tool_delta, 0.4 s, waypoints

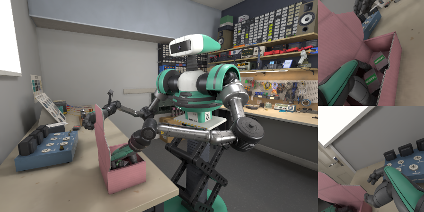R -304 209 693, 32 38 -87, -94 1 -34, 31, tips 15 23 124, 23 70 126, 6 70 125, -10 40 66, -21 39 60. L -137 349 531, -4 100 1, 96 4 -26, 91, tips 15 6 124, 24 -101 126, 6 -99 125, -10 -40 59, -22 -40 53. Base. Camera 371, 0 17 99, 100 1 0

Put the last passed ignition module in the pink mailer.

R533514472500500500495t500502500i500499500m500498500r500500499l501500499 L499499458500500499498t500499500i500501498m500500500r500500504l501501503 B500500500
